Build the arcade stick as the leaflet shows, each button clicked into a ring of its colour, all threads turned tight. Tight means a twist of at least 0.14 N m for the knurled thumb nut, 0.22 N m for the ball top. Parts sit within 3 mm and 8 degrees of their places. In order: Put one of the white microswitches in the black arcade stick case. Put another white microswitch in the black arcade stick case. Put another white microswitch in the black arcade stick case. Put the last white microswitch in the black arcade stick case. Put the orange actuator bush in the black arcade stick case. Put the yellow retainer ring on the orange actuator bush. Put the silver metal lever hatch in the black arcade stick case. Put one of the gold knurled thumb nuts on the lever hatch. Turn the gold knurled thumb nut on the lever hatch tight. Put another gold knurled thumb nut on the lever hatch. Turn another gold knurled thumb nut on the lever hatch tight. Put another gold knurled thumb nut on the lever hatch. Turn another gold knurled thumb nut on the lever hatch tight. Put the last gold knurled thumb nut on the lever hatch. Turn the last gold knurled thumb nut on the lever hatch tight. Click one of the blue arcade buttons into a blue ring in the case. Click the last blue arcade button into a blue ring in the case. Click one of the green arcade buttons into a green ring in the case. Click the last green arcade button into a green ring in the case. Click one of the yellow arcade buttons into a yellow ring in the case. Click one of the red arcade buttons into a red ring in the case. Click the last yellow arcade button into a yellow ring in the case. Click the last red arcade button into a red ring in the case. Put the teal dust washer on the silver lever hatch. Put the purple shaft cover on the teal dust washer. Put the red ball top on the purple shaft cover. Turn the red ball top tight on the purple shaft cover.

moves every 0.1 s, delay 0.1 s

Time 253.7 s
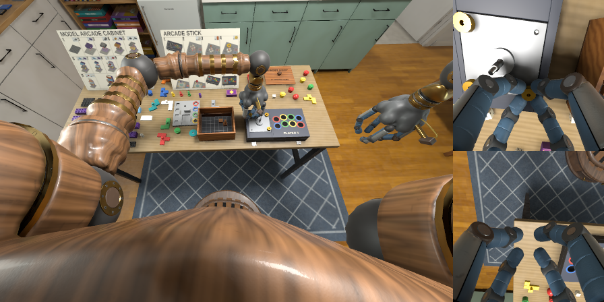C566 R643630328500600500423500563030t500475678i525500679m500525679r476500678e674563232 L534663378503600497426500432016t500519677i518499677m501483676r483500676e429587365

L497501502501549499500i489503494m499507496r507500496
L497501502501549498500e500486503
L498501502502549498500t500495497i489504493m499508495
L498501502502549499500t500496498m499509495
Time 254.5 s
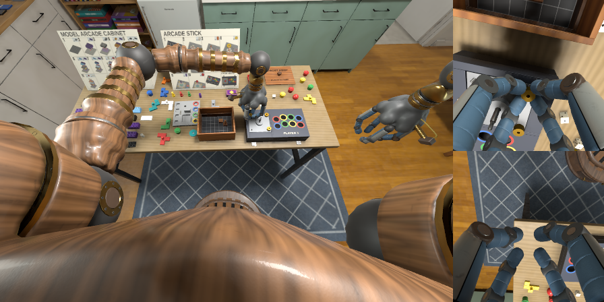C566 R643631328500600500423500563030t500475678i525500679m500525679r476500678e674564232 L534663378503600497426504567016t500517676i517500676m500482677r482499677e430581367

L498501503502549498500i490503495r509501495e501489502
L498501503502549499500m501510494
L498501503502548499500e501488502
L498501503501548498500t500497499
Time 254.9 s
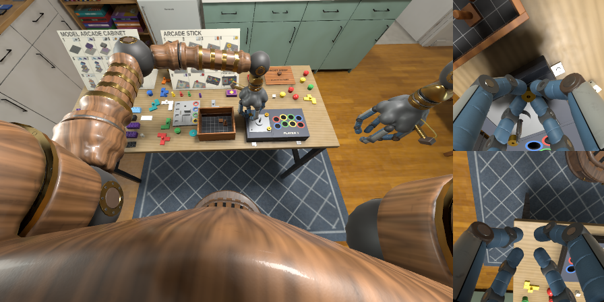C566 R643631328500600500423500563030t500475678i525500679m500525679r476500678e674564232 L534663378503600498481503598016t500517676i517500676m499482677r482499677e430579367

L498501503501547498500e499491501
L499501503502547498500
L499501503502547498500e502488502
L499501502501547499500i492502496r511500494
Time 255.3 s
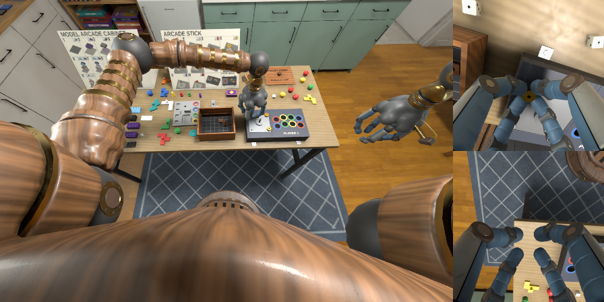C566 R643630328500600500423500563030t500475678i525500679m500525679r476500678e675564232 L534663378503600498557500582016t500518677i516500676m498482676r481500677e430575368

L499501502501547499500
L499501502501546498500e501491501
L498501502501532498500
L499501502500514499500
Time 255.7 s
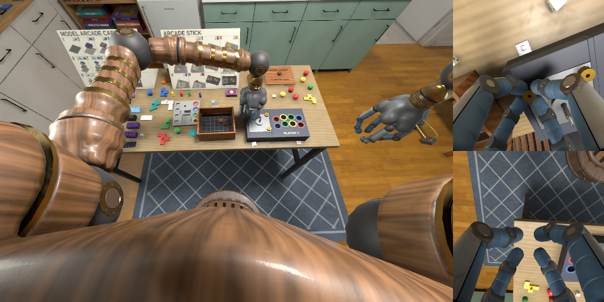C566 R643630328500600500423500563030t500475678i525500679m500525679r476500678e675563232 L534663378504600498594497534016t500519677i516500676m498483676r481500677e430573368

Li493501496m503508496
hold
Lt500496498
L499501502500499500500t500498499i497500498m501503498r505500497
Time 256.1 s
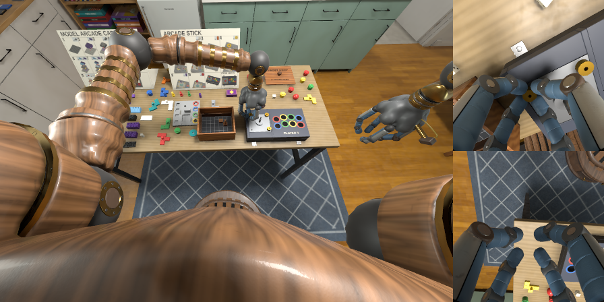C566 R643630328500600500423500563030t500475678i525500679m500525679r476500678e675563232 L534663378504600497595497531016t500519677i516501676m499483676r481500677e430573368

L499501502500498500500t500501500i501500500m499500500r499500500
L499501502500497500500m500499500
Lt500502500i502500500m500498500r498500500
L499502502500498500500
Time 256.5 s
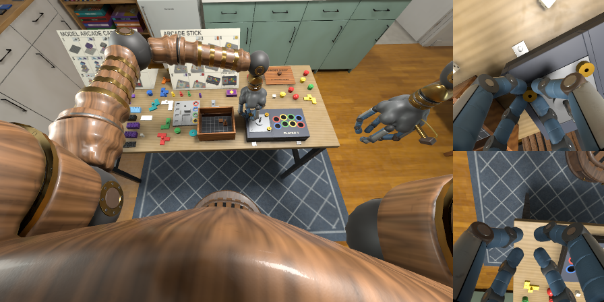C566 R643630328500600500423500563030t500475678i525500679m500525679r476500678e675563232 L534663378504600498594497534019t500520677i518500676m498482676r479500678e430573368

L499502502500497500500t500501500
L499497501499495500500
L500490501499492501500r500500499
L500491501499480501500
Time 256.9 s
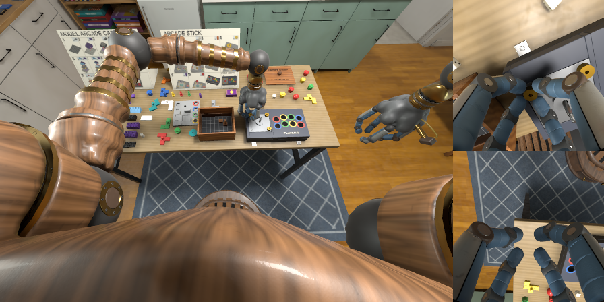C566 R643630328500600500423500563030t500475678i525500679m500525679r476500678e675563232 L534661378504600497592498539021t500521677i519500676m499481676r478500678e430573368

L500497501499464501500t500501500i502500500m500499500r499500500e501494501
L499501501499455501500t500502501i504500502m501497502r498500502
L499501501498454501500t500503501i505500502m501496502
L499502501498453501500m501496502r498500501e502499500
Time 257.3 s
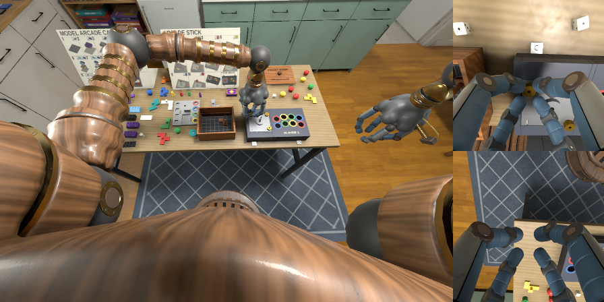C566 R643630328500600500423500563030t500475678i525500679m500525679r476500678e675563232 L534659378504600498551500586025t500523678i522500677m499478678r476500678e429573368

L500502501498453502500t500502501i503500501m501497501
L500502501498453502500
L500502501498453501500e501502500
L499501502499453501500
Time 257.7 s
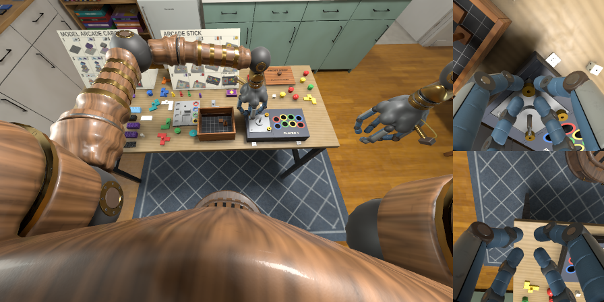C566 R643631328500600500423500563030t500475678i525500679m500525679r476500678e675564232 L534660378503600497482503598030t500525679i525500678m500476678r475500678e429575367

L499501501499453502500
L499502501498453502500e502501500
L500502501498453501500
L500502501498453501500e501501500
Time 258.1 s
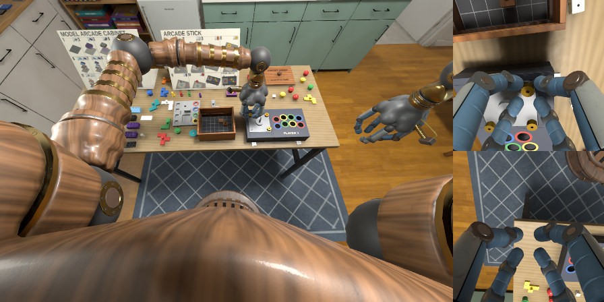C566 R643631328500600500423500563030t500475678i525500679m500525679r476500678e675564232 L534660378503600497428504569030t500525679i525500678m500476678r475500678e429577367

L499502501498453502500
L499501502498453502500
L500501501499453501500e501502500
L499502501499453501500
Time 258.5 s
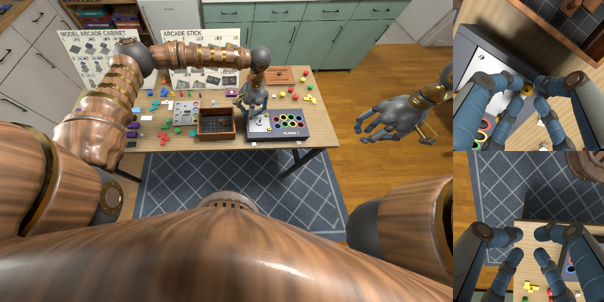C566 R643630328500600500423500563030t500475678i525500679m500525679r476500678e675564232 L534659378503600497400503495030t500525679i525500678m500476678r475500678e429580367

L499502501498453501500e499504499
L499502502498453501500
L499501502498453502500e502502500
L500502501498453502500
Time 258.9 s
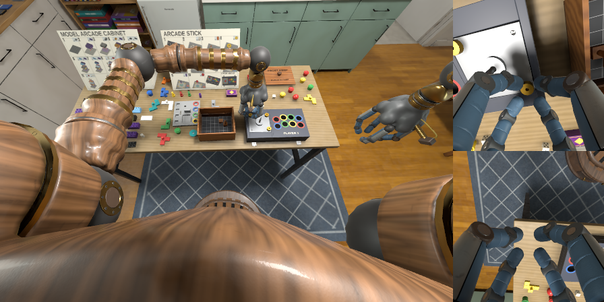C566 R643631328500600500423500563030t500475678i525500679m500525679r476500678e675564232 L534660378503600497422500438030t500525679i525500678m500476678r475500678e429583366

L500501501499453501500
L499502501499453501500e500504499
L499502501498453501500
L499502501498453501500
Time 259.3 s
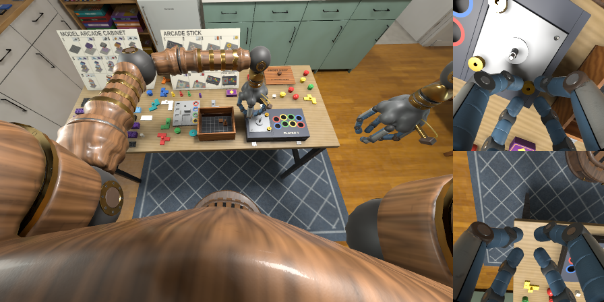C566 R643630328500600500423500563030t500475678i525500679m500525679r476500678e675564232 L534659378503600497491497400030t500525679i525500678m500476678r475500678e429586365

L499502501498453501500e501505499
L499501501499453502500
L499502501499453502500
L500502501498453501500e501508498
